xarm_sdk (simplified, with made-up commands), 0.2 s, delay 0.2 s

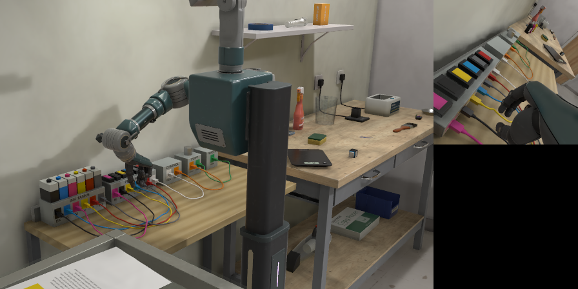R 412 64 93, 9 -3 -99, 5 -100 4, 15, tips 15 32 124, 24 62 125, 7 63 125, -10 40 66, -22 39 60. Base. Camera -877 1162 746, 62 -73 -29, -76 -65 2
arm.set_servo_cartesian([412.3, 64.3, 92.7, 177.8, -5.3, 2.8])
arm.set_gripper_position(134)
arm.move_thumb(14.9, 31.8, 123.9)
arm.move_index(23.7, 61.5, 125.1)
arm.move_middle(6.9, 62.5, 125.4)
arm.move_ring(-10.1, 40.0, 66.0)
arm.move_little(-21.6, 38.7, 59.5)
base.move(0.0, 0.0, 0.0)

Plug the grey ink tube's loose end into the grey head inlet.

arm.set_servo_cartesian([374.4, 137.4, 109.5, 178.3, -5.3, 6.5])
arm.move_thumb(15.1, 31.1, 124.2)
arm.move_index(23.6, 61.9, 124.9)
arm.move_middle(5.9, 62.5, 125.4)
arm.move_ring(-10.2, 39.9, 66.0)
arm.move_little(-20.8, 38.7, 58.9)
